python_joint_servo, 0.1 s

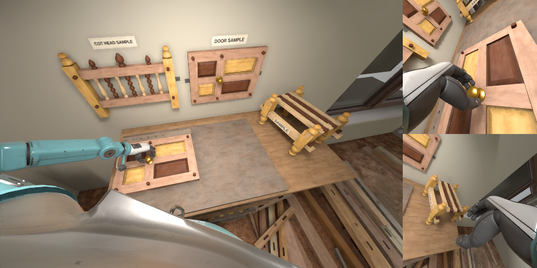R joints 120 87 -113 117 61 -56 45, 470 -426 417, 21 -2 -98, 97 -10 21, 58, tips 15 11 125, 21 84 126, 5 84 126. L joints 6 77 -50 99 61 -12 3, 338 410 77, 1 0 -100, -91 42 0, 34, tips 15 -22 125, 24 -71 126, 6 -71 126. Torso joints 510. Base. Head 19 50. Camera 93 25 703, 61 21 -77, 33 -95 0
right.servo_j([2.093, 1.512, -1.971, 2.041, 1.073, -0.978, 0.787])
right.gripper.move(0.058)
right.move_thumb(0.015, 0.011, 0.125)
right.move_index(0.021, 0.084, 0.126)
right.move_middle(0.005, 0.084, 0.126)
left.servo_j([0.101, 1.340, -0.877, 1.725, 1.064, -0.211, 0.059])
left.gripper.move(0.034)
left.move_thumb(0.015, -0.022, 0.125)
left.move_index(0.024, -0.071, 0.126)
left.move_middle(0.006, -0.071, 0.126)
torso.move(0.510)
base.move(0.000, 0.000, 0.000)
head.move(0.333, 0.874)

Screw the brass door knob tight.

right.servo_j([2.092, 1.511, -1.972, 2.041, 1.072, -0.978, 0.788])
right.move_thumb(0.016, 0.011, 0.125)
left.servo_j([-0.147, 1.275, -0.580, 1.771, 0.729, -0.312, 0.413])
left.move_index(0.024, -0.071, 0.125)
head.move(0.332, 0.874)
